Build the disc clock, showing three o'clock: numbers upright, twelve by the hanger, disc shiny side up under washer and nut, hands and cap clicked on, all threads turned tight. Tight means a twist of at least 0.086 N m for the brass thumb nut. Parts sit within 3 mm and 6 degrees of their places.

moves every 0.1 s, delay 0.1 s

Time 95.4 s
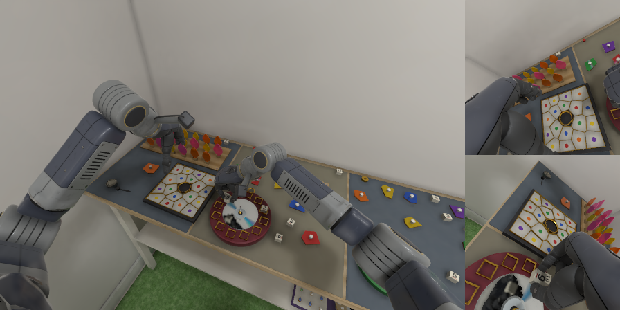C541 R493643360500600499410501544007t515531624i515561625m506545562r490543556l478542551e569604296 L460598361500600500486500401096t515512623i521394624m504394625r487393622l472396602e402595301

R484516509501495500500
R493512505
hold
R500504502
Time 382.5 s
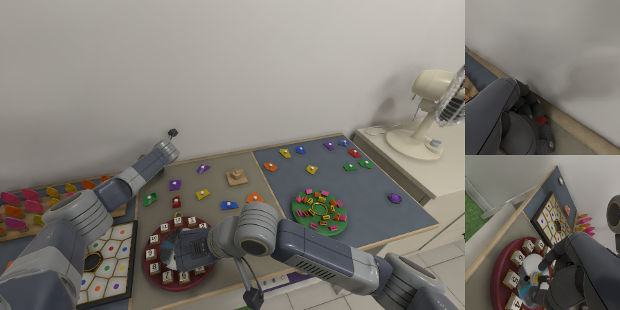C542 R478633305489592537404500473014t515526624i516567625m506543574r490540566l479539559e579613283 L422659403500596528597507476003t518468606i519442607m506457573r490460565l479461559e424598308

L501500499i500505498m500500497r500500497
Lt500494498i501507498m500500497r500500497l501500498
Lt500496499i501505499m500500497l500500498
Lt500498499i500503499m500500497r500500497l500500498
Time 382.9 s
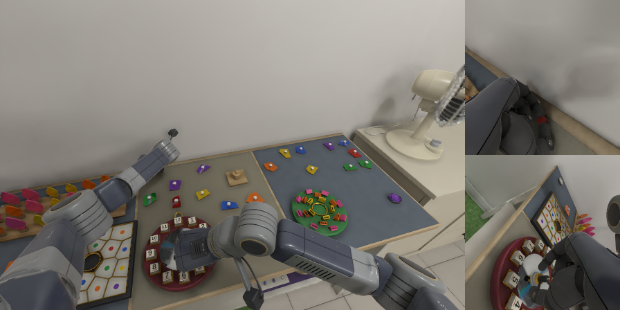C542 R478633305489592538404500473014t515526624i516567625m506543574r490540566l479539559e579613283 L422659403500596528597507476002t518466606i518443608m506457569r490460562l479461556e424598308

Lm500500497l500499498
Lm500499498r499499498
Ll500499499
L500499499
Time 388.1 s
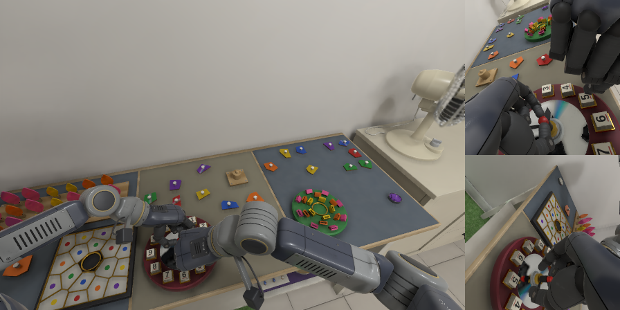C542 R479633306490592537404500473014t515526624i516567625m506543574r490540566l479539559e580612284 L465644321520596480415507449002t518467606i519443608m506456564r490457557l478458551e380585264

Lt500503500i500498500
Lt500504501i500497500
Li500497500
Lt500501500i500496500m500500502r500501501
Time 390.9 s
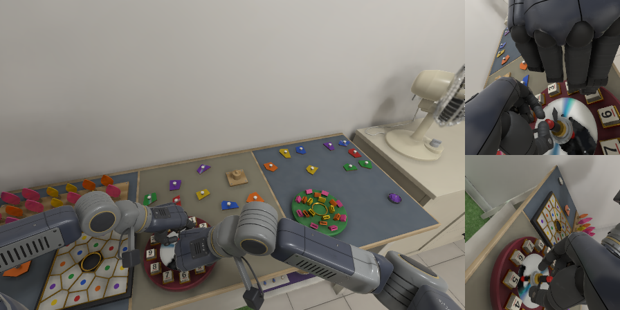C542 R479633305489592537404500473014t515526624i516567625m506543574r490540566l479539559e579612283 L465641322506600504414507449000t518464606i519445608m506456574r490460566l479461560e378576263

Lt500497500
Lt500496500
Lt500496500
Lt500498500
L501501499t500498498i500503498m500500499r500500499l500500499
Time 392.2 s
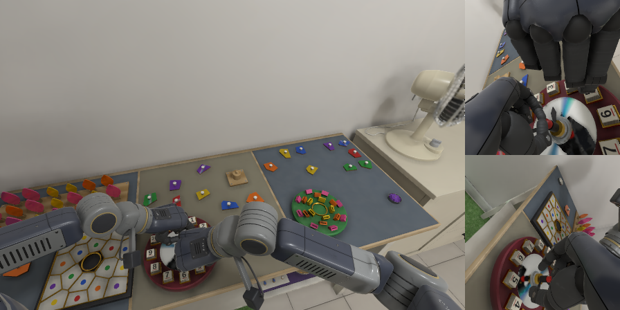C542 R479633305489592538404500473014t515526624i516567625m506543574r490540566l479539559e580612283 L465642322506600504414507449000t517460606i519449608m506456569r490459561l478460555e378576263

L500503499t502490495i502509495m500500497r500499497l501499498e500497502
L500506499t502490494i502509494m500500497r500499497l500499498e500498502
L500509499t502489494l500500498e500501501
L500512498m500499498l500499498e501503501
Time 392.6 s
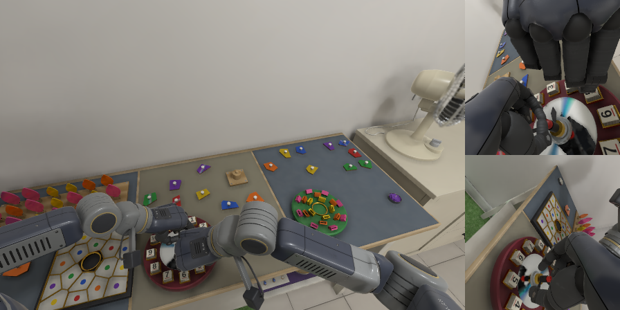C542 R479633306489592538404500473014t515526624i516567625m506543574r490540566l479539559e579612284 L465642322506600504414507449000t517460605i519450607m506456565r490458558l479459553e378576264

L500513498r499499499
Lm500499499
L500509499m500500499
L500504499t502490496r500500499
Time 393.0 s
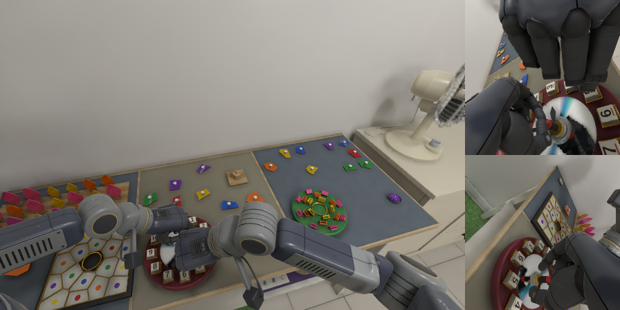C542 R479633306489592538404500473014t515526624i516567625m506543574r490540566l479539559e580612284 L465643323506600504414508449000t517460604i520450606m506455563r490457556l478458551e378576265

L500500498
L500497498
L500495499t501491496i501507496m500500501r500500501
Lt501498499i500499499m500500502r500501504l501502504
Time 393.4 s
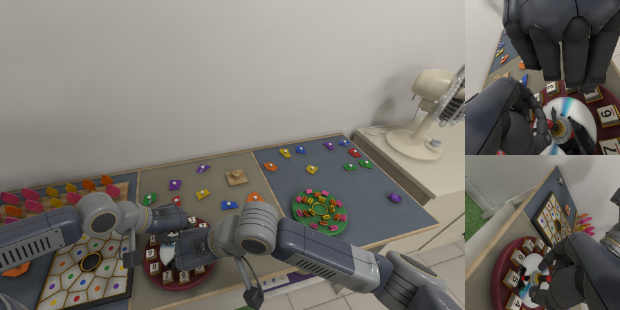C542 R479633305489592537404500473014t515526624i516567625m506543574r490540566l479539559e579612283 L465641322506600504414507449000t517460606i520450607m507455563r490457556l478458551e378575263

Lt500507501i498490500m500501509r500502508l501502506
Lt500511501i497486501m500500508r500501506l500502507
Lm500500506l500501504
Lt500505500i499495501m500501504r500500502l500501503
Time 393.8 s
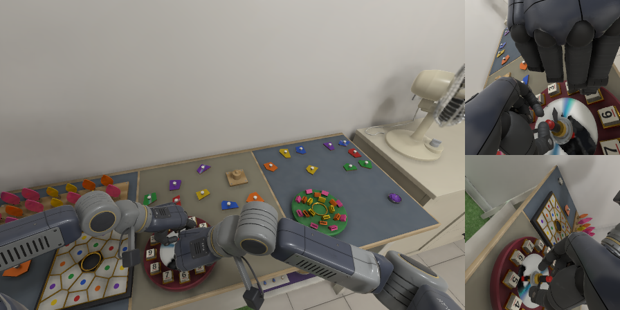C542 R479633305489592538404500473014t515526624i516567625m506543574r490540566l479539559e579612283 L465641322506600504414507449005t518467606i518439607m507456571r490459563l479460557e378575264

Lm500501503r500500502
hold
L501504498t500499500r500501501
L500509498r500501501
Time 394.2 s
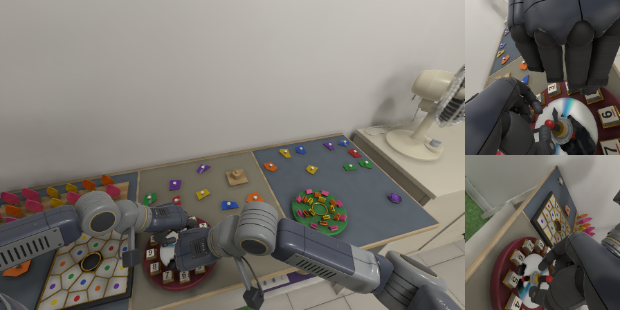C542 R479633305489592538404500473014t515526624i516567625m506543574r490540566l479539559e579612283 L465641322506600504414507449008t518470606i518436608m507457574r490459565l478461559e378575264

L500511499i500501500
L501509499
L501506499
hold
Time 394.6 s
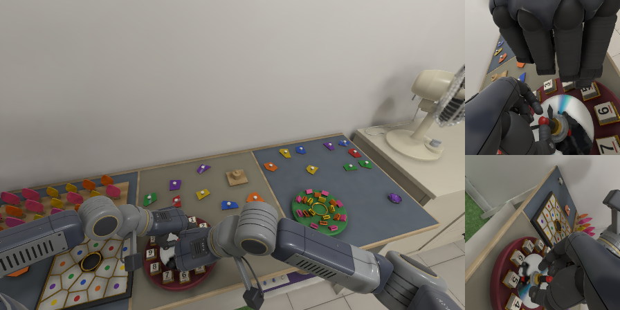C542 R479633305489592537404500473014t515526624i516567625m506543574r490540566l479539559e579612283 L465645322506600504414507449007t518469606i518437608m507457574r490460566l478461560e378577263

hold
Lt500497500i501504500
Lt500496500i501505500
Lt500501500i501505500
Lt500499499i500501499
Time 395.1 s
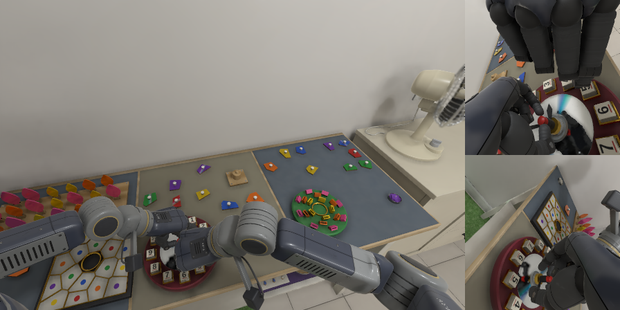C542 R479633305489592537404500473014t515526624i516567625m506543574r490540566l479539559e580612283 L465645322506600504414507449005t518468607i519440608m507457574r490460566l478461560e378578263

Lt500496498i500502498m500500498r500500499l500500499
Lt501491496i501506496m500500497r500500497l501500497
Lt501489495i501508496m500500497
Lm500500497r500500497l501499497
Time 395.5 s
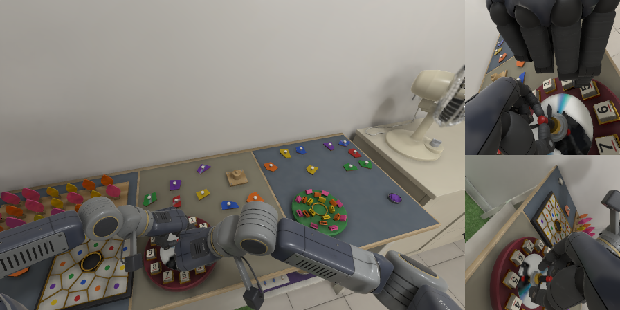C542 R479633306490592538404500473014t515526624i516567625m506543574r490540566l479539559e580612284 L465645322506600504414507449002t518467606i519443607m507456572r490460564l479461558e378578263

Lt501488495i501509496m500500497r500500497l501499497
Lm500500497
Lm500500497r500500497l500500498
L501500500m500500497r500499497l500500498
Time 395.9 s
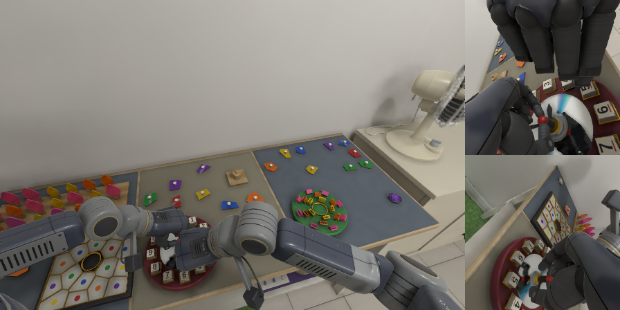C542 R479633306489592538404500473014t515526624i516567625m506543574r490540566l479539559e580612284 L465645322506600504414507449002t517467607i518443607m507456568r490460561l479460555e378577263

L501499500
Lt502488493m500500497r500499498l500499498
hold
hold
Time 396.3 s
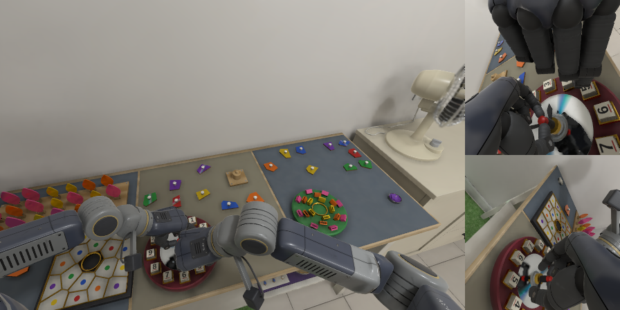C542 R479633305489592537404500473014t515526624i516567625m506543574r490540566l479539559e580612283 L465645322506600503414507449002t518467607i518443607m507456565r490459558l479460552e378577263

Lt501494497i501504498
Lt499500500i500501500m500500501r500500501l500501501
Lt500502500i500499500
Lt500503501i500497500
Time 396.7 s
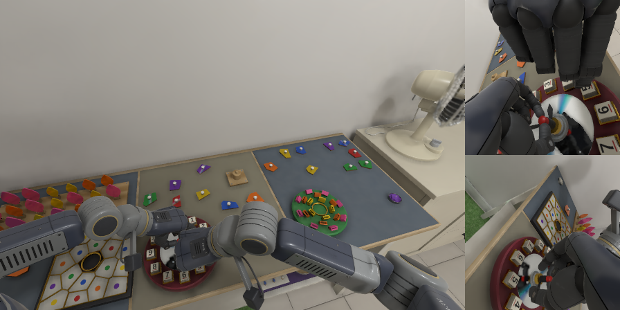C542 R479633305490592538404500473014t515526624i516567625m506543574r490540566l479539559e580612283 L465644322506600504414507449003t518468608i518443608m507456564r490459558l478460552e378577263

L501500499t500504500i500496500
Lt500505500i499493500m500500503r500500502l501500502
Lt500502499m500500506r500502503l500500503
Lt500500499m500500506r500502503
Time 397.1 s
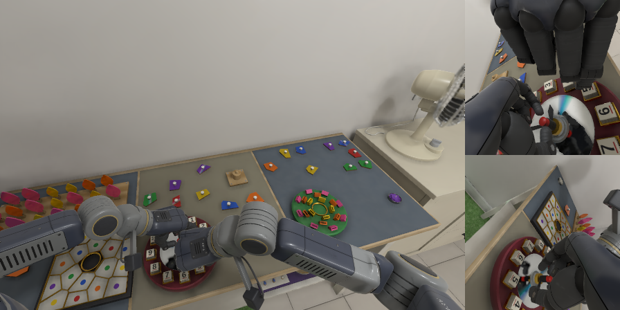C542 R479633305489592537404500473014t515526624i516567625m506543574r490540566l479539559e579612283 L465644322506600504414507449011t518473608i518437608m507456566r490459559l479460554e378577263

Lt500498499m500500506r500502503
Lr500500502l500500502
Lr500500502
Lr500500502
Lr500500502l501500502
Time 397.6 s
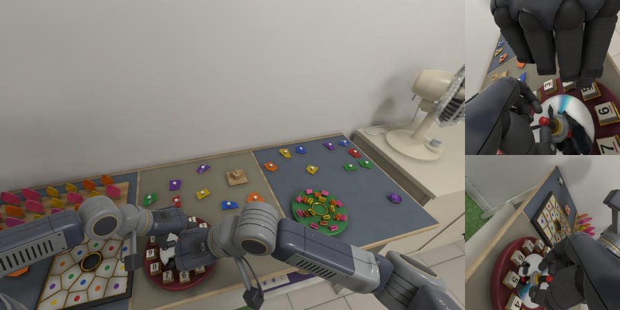C542 R479633305489592537404500473014t515526624i516567625m506543574r490540566l479539559e579612283 L465644322506600504414507449010t518471607i517435608m507457573r490461564l478460557e378577263

Lm499500501r500499502l501501502
Ll500500502
R504500501 L500498499l500500501
R510499504499501499500 L499494499
R523498511497503499500 L493487500500500501500
R537499518494504499500 L484479501e495478490
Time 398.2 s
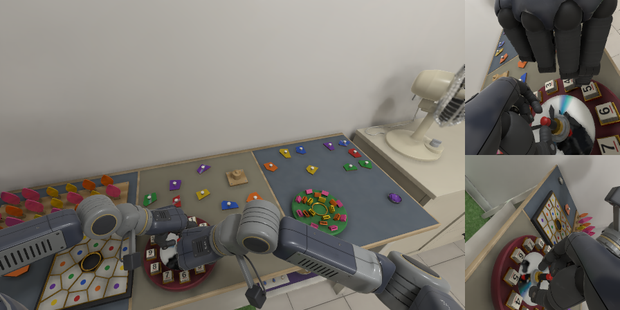C542 R480633306490592537404500474014t515526624i516567625m506543574r490540566l479539559e581612283 L464643322506600504414507449010t518471607i518435608m506457574r490460566l479461559e378576263

R549499525492505498500 L473471503499500502500t499508500i499492500e494477482
R557500530490505498500 L463466504498500503500t497511500i498488500e494479475
R560501531489506498500 L459467504498500503500t498510501i499490500e496483475
R561501532490506498500 L461472503498500502500t499506500e498485480
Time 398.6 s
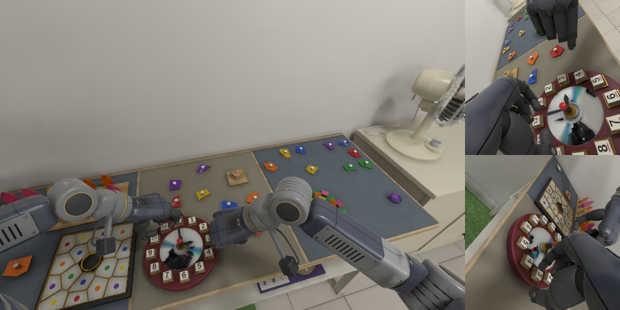C542 R500632317495596527402500481014t515526624i516567625m506543574r490540566l479539559e591610278 L453631323503600503414504449020t517477607i517428608m506457574r490460566l479461559e376568255

R561501532490506498500 L470479502498500502500
R561501531490506498500 L481488502
R558501530490506499500 L491495501
R553501527491506499500 L497499500
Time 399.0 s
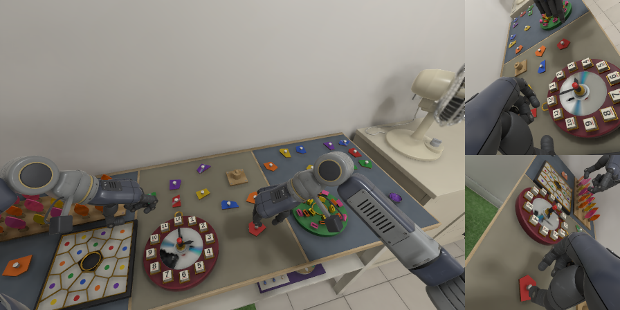C542 R527632330499599512401500490014t515526624i516567625m506543574r490540566l479539559e600606275 L439620325500600500414500449028t516483607i516423608m506457574r490460566l479461559e375564248

R542502521493504499500e506483507
R527502513496503499500
R514502507498502499500
R505502502
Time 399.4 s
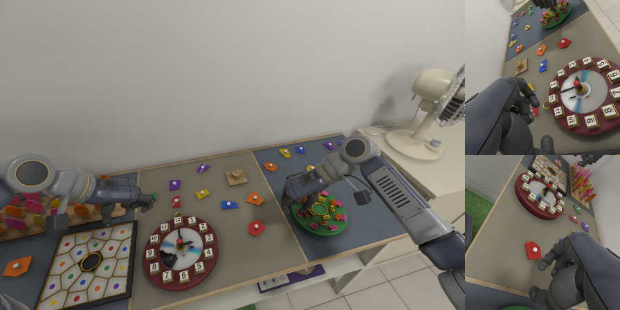C542 R545633339499600501400499496014t515526624i516567625m506543574r490540566l479539559e602601276 L438620325500600500414500449028t516483607i516423608m506457574r490460566l479461559e375564248

R501501499
hold
hold
hold
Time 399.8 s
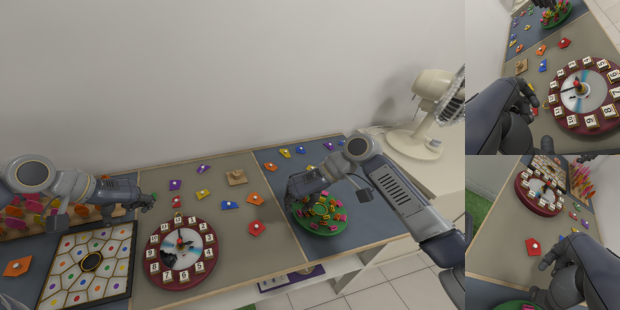C542 R546633340500600500400500497014t515526624i516567625m506543574r490540566l479539559e602601276 L438620325500600500414500449028t516483607i516423608m506457574r490460566l479461559e375564248

hold
hold
hold
hold
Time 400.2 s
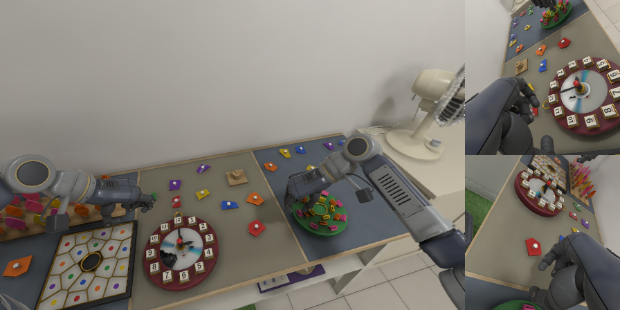C542 R546633340500600500400500497014t515526624i516567625m506543574r490540566l479539559e602601276 L438620325500600500414500449028t516483607i516423608m506457574r490460566l479461559e375564248

hold
hold
hold
hold
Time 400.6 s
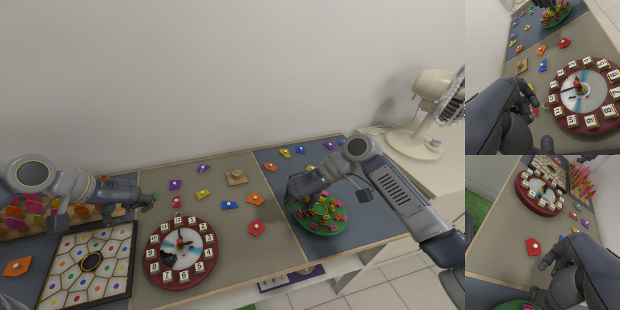C542 R546633340500600500400500497014t515526624i516567625m506543574r490540566l479539559e602601276 L438620325500600500414500449028t516483607i516423608m506457574r490460566l479461559e375564248

done
